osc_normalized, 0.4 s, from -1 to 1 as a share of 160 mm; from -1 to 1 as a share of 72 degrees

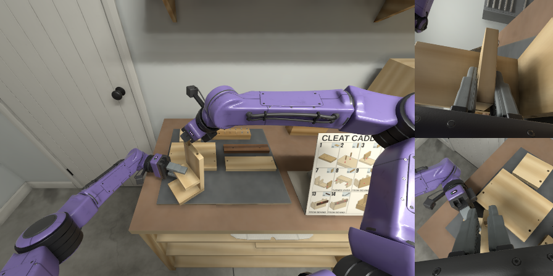R 529 -66 254, 53 37 -76, 58 -82 1, 16. L 508 -34 89, -55 -84 -1, 0 0 -100, 22. Base. Head -15 43. Camera 130 -22 612, 70 -20 -68, -27 -96 0

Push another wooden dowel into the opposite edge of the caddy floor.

[0.003, -0.002, 0.001, 0.000, 0.000, 0.000, 0.66, 0.000, 0.000, 0.000, 0.000, 0.000, 0.000, 1.00, 0.000, 0.000, 0.000, 0.000, 0.000]
